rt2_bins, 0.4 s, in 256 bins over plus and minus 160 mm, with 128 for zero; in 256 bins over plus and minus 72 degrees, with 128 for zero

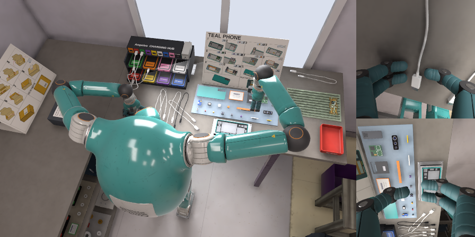R 360 -428 193, -1 0 -100, -100 -1 1, 18, tips 0 -18 129, 12 17 130, -12 17 131. L 301 192 0, -4 -2 -100, 34 -94 0, 26, tips 0 22 129, 12 -21 130, -12 -21 130. Base. Camera -354 -322 1348, 44 18 -88, 21 -97 -9

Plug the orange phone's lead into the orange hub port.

0 128 128 128 128 128 128 218 128 128 128 128 128 128 128 128 128 118 135 141 128 129 122 186 128 130 128 128 126 128 128 126 128 128 128 128
